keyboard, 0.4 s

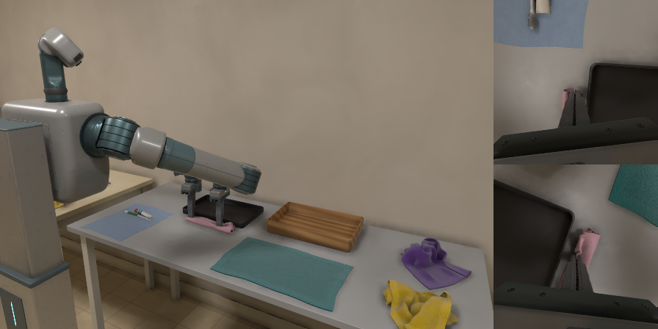R -119 709 1470, -4 100 -6, -30 -7 -95, 2. L -260 711 1558, -4 100 -7, 29 8 95, 2. Base. Camera 1532, 0 28 96, 100 -1 0

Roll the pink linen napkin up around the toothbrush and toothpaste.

R> a2 f2 s4 i1 L> a2 f1 s3 x2
